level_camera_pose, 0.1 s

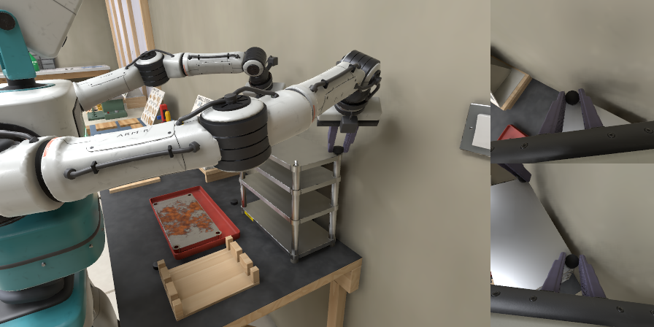R 230 265 726, 9 79 61, 99 0 -15, 28. L 90 265 991, 26 82 51, 89 0 -45, 27. Base. Camera 582, -2 38 92, 100 5 0
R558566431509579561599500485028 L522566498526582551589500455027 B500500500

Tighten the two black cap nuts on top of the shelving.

R558566432512579560598500480000 L522566498528582550587500450000
